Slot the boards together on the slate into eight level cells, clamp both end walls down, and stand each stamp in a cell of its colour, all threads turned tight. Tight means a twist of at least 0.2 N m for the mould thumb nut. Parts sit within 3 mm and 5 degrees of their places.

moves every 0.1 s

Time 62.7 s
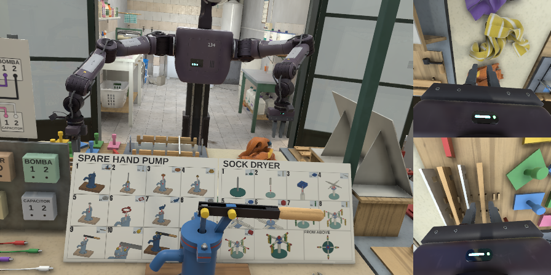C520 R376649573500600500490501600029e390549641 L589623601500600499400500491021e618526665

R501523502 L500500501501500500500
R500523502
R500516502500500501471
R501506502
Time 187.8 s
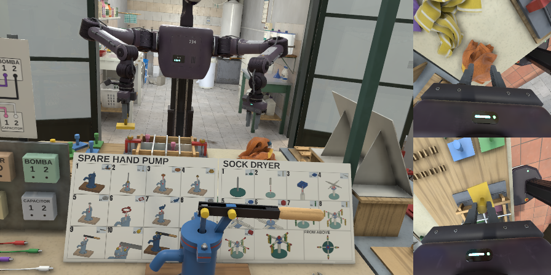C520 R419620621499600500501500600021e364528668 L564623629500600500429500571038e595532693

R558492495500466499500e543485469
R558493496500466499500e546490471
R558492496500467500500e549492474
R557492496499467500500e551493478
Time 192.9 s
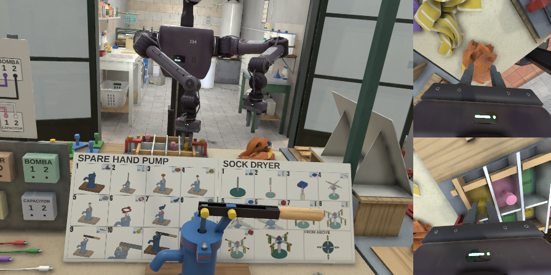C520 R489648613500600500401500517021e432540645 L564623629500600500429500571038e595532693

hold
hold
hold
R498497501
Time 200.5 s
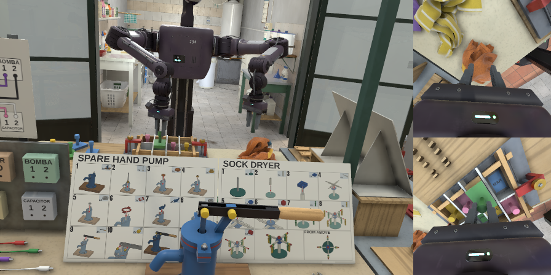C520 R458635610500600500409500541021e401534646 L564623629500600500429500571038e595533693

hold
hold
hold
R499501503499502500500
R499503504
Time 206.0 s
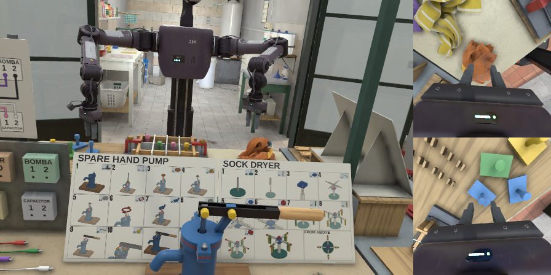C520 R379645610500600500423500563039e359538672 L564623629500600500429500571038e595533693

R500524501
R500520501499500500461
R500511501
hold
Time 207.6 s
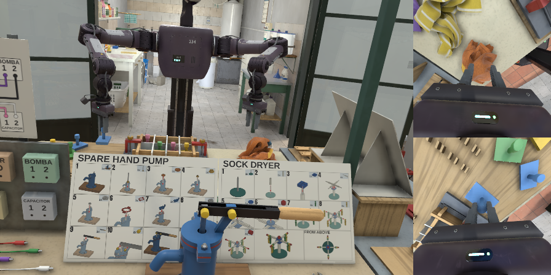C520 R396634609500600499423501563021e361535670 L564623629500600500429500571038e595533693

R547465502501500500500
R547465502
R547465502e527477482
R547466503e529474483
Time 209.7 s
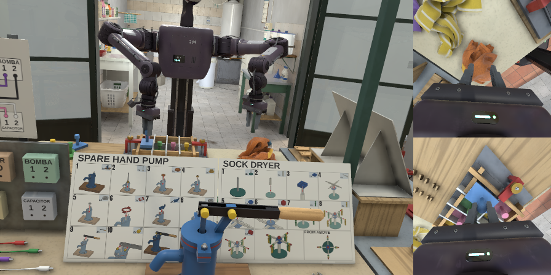C520 R444635608500600500423500563021e391530649 L564623629500600500429500571038e595533693

R498499501
hold
hold
hold
R498501501
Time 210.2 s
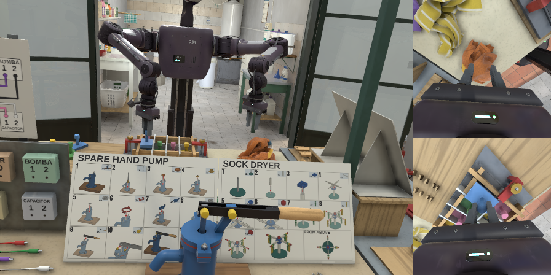C520 R443635608500600500423500563021e391530650 L564623629500600500429500571038e595533693

R498503501
R498504502
R498504501
R498505501
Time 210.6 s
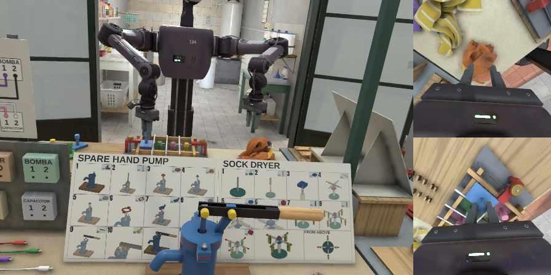C520 R443637608500600500423500563021e391531649 L564623629500600500429500571038e595533693

R499506501
R499504501
hold
hold
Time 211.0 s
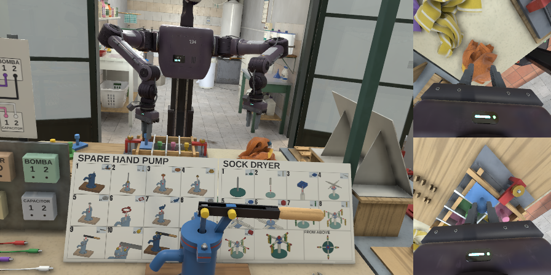C520 R443638608500600500423500563021e391532649 L564623629500600500429500571038e595533693

R499507501
R499514501
R499516502
R499515501
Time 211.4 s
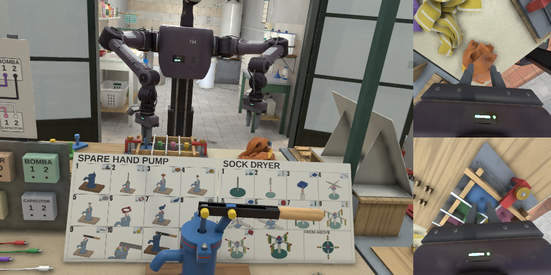C520 R443644608500600500423500563021e392535648 L564623629500600500429500571038e595533693

R499511501
R499507501
R499504501
R499502501500500500515
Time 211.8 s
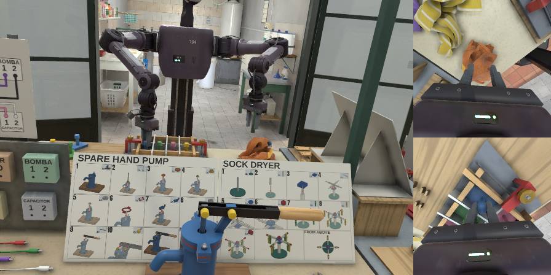C520 R443648608500600500423500563021e393538648 L564623629500600500429500571038e595533693

R499501501500500500500
hold
hold
hold
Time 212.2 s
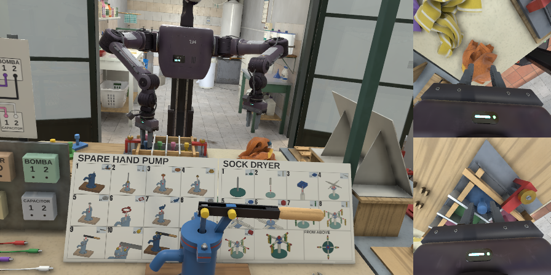C520 R443648608500600500423500563036e393538648 L564623629500600500429500571038e595533693

hold
R499497502
R499486502
R497474501500501500503
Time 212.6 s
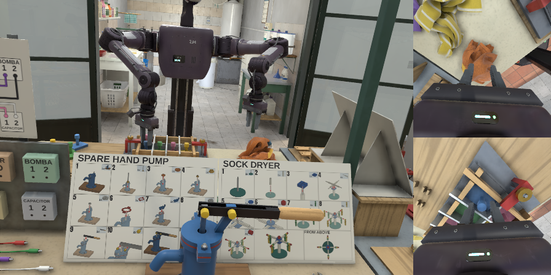C520 R443644608500600500423500564036e393537648 L564623629500600500429500571038e595533693

R486467499500508500500e487480506
R472468497500516500500
R457481496500524500500
R447496495500531500500
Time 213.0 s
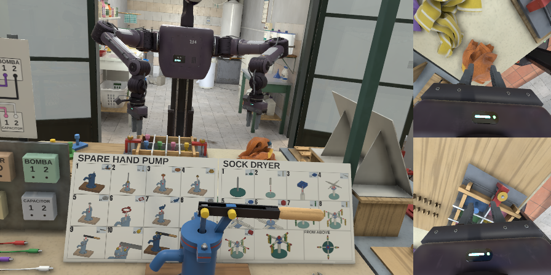C520 R429634607500600499444500583039e383530653 L564623629500600500429500571038e595533693

R442503494500534500500
R442504494500533500500
R443504494500533500500e476505516
R444503494500534500500
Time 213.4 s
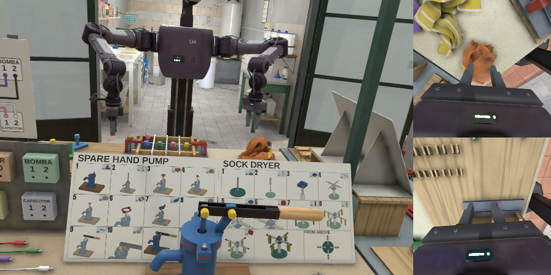C520 R403635605500600500493501600039e369533662 L564623629500600500429500571038e595533693

R444502494500533500500
R443503495500533500500
R444503494500533500500
R444503494500534501500
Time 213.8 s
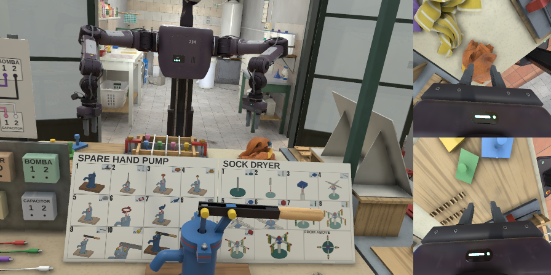C520 R378637603501600500543500590039e362537669 L564623629500600500429500571038e595533693

R445504494500534501500e500504501
R450506495500532500500e502507498
R465510497500521500500e503510494
R481515500500509501500
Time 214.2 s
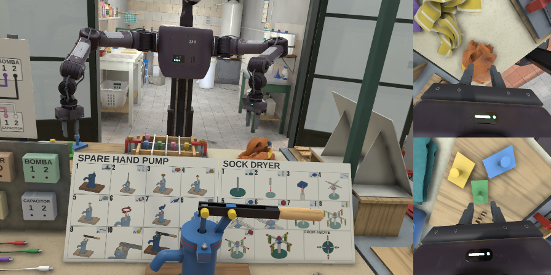C520 R359641602501600500575499567039e361540670 L564623629500600500429500571038e595533693

R494509500499503501500
R500502501
hold
hold
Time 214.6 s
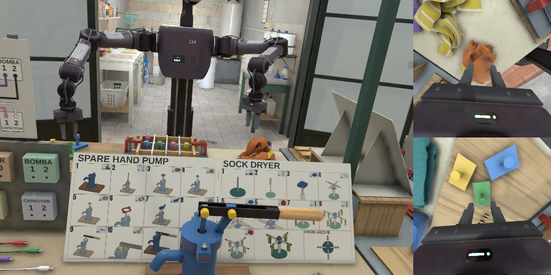C520 R358643601500600500576500565039e361541670 L564623629500600500429500571038e595533693

hold
hold
R502499501
hold
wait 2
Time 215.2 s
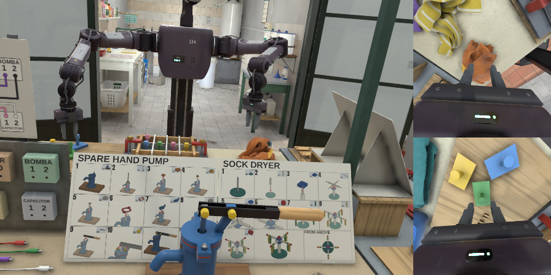C520 R358643601500600500576500565039e361541670 L564623629500600500429500571038e595533693

R501510501
R501520501
R500523502
R499520501500500500461
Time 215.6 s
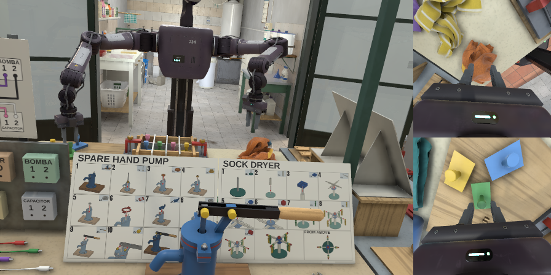C520 R358650601500600500576500566039e363545668 L564623629500600500429500571038e595533693

R500511501
hold
hold
hold
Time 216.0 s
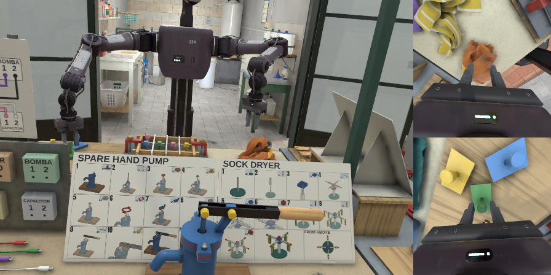C520 R358653601500600500575500566029e364546667 L564623629500600500429500571038e595533693

hold
hold
hold
R500497501
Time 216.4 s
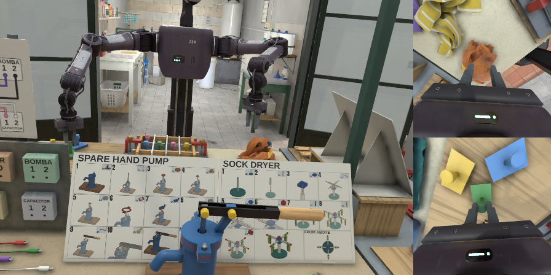C520 R358653601500600500575500566021e364546667 L564623629500600500429500571038e595533693

R500485501
R501470502
R501455502
R502445502500499500500e493476507
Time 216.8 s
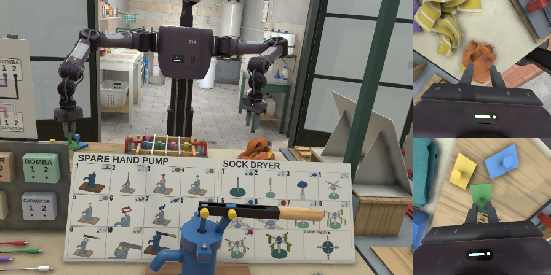C520 R358639601500600499575500566021e361541670 L564623629500600500429500571038e595533693

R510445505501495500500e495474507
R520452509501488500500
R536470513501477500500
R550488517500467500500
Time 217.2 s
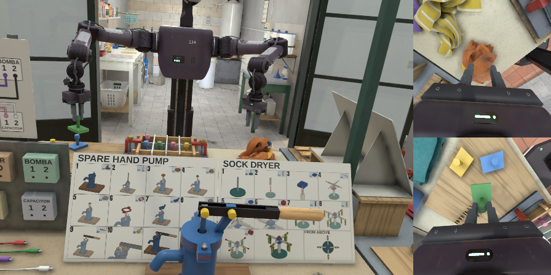C520 R367622604500600500561500579021e358532675 L564623629500600500429500571038e595533693

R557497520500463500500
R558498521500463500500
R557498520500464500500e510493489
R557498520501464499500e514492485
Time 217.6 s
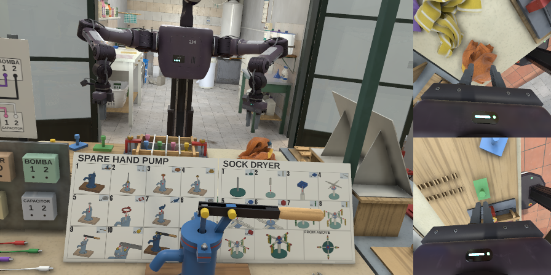C520 R393621611499600499509501600005e359530674 L564623629500600500429500571038e595533693

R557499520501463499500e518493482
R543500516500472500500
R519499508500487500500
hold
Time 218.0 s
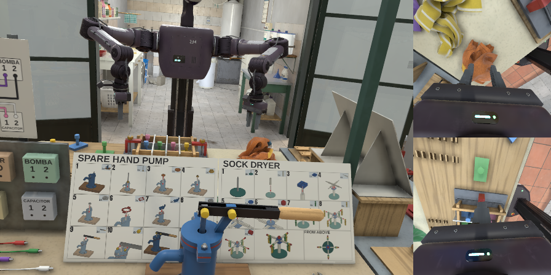C520 R411621616499600500469500595000e364528668 L564623629500600500429500571038e595533693

R498499501
R499500501500500500540
R500500501500500500540
R500499501500500500540
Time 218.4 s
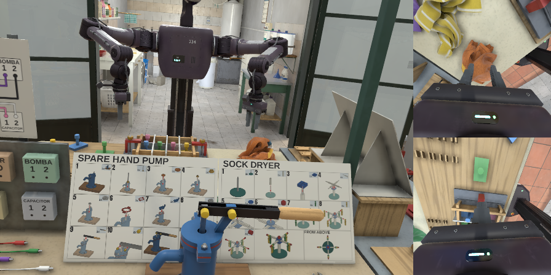C520 R411621616499600500469500595006e364528668 L564623629500600500429500571038e595533693

R500499501500500500540
R500499501500500500532
hold
hold
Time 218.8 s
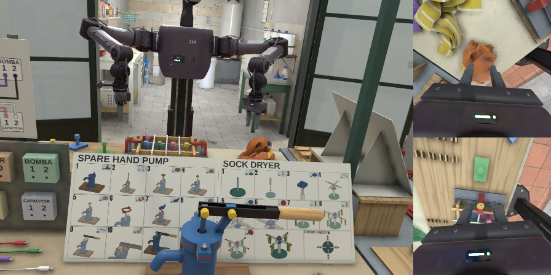C520 R411621616499600500469499595045e364528668 L564623629500600500429500571038e595533693

hold
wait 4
R498500502
hold
hold
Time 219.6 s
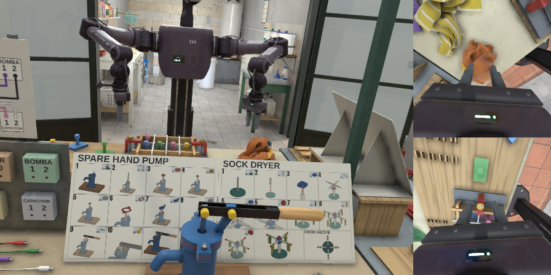C520 R410621617499600500469499595045e364528668 L564623629500600500429500571038e595533693

hold
R493506499500505500493
R485514497499512500500
R477523494499518500500
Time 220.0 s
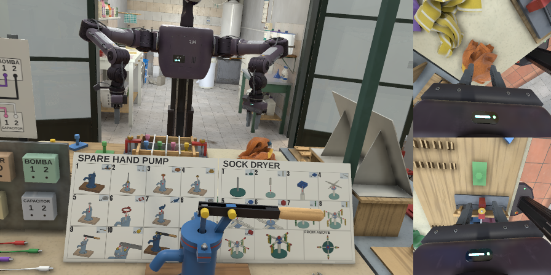C520 R406626615499600500481500598045e363530669 L564623629500600500429500571038e595533693

R471529491500522499500
R471532492500524499500
R474530493499523500500
R483524496499514500500
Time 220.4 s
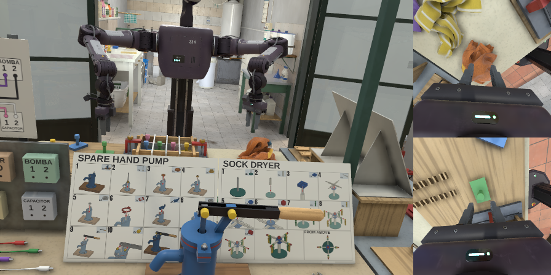C520 R394640612500600500514500599038e361536670 L564623629500600500429500571038e595533693

R492518499
R498509500
hold
R500499501500500500500
hold
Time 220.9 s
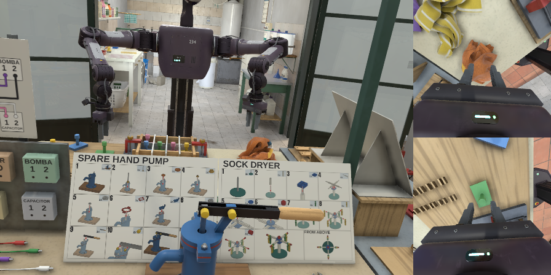C520 R393643612500600500516500599038e361539670 L564623629500600500429500571038e595533693

R500501502
R502510501
R503519501e509505490
R502522501
